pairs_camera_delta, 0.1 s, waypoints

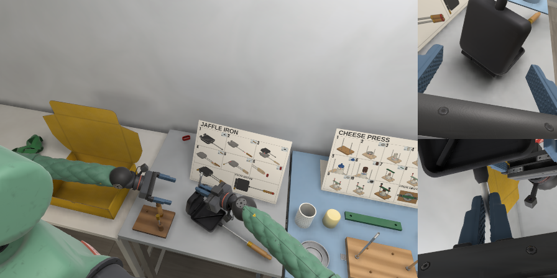R -36 196 1128, -77 -24 59, -60 58 -55, 8. L -158 216 1184, 94 29 20, -8 72 -69, 100. Base. Camera 1136, -1 -70 -72

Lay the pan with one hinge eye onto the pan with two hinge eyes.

R: position x=+19 y=+14 z=-6 rotation rx=+5.0 ry=-5.1 rz=+4.8 grip=-8 | L: position x=+0 y=+0 z=+1 rotation rx=+0.4 ry=+0.7 rz=+0.3 | base forward=+0 left=+0 turn_left=+0.0
